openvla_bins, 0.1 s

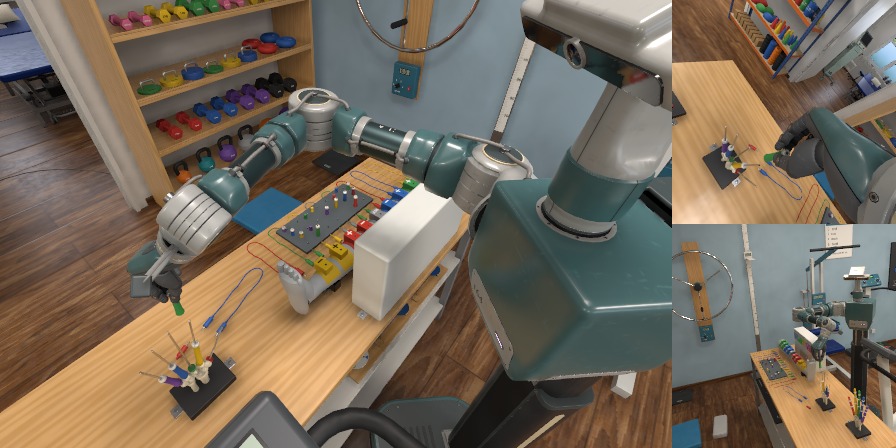R -295 125 596, -1 73 69, -97 -19 18, 5, tips 15 35 124, 21 53 125, 4 57 126, -13 51 121, -27 52 109. Base. Camera 1577, -1 -73 -68

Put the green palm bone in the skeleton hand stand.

125 133 123 128 125 126 0 128 128 128 128 128 128 128 128 128 128 128 128 128 128 128 128 128 128
